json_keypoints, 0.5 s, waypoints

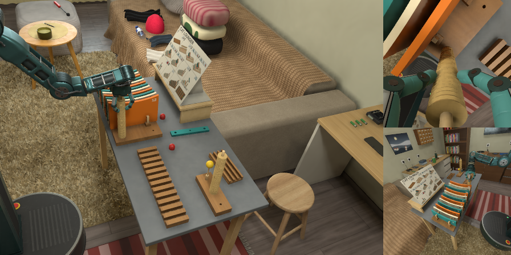R 528 52 987, 0 1 -100, 15 -99 -1, 34, tips 0 -25 152, 22 13 152, -22 12 153. Base. Camera 237 -1200 2014, 36 66 -66, 91 -39 11
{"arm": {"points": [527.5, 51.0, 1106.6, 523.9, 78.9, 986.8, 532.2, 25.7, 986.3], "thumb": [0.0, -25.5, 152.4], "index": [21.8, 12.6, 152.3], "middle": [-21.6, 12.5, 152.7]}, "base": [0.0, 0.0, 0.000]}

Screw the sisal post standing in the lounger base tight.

{"arm": {"points": [528.4, 51.1, 1106.9, 542.1, 64.5, 987.0, 513.6, 39.7, 986.9], "thumb": [0.0, -9.1, 144.7], "index": [0.3, 0.3, 140.2], "middle": [1.1, -0.4, 139.6]}, "base": [0.2, 0.0, 0.000]}
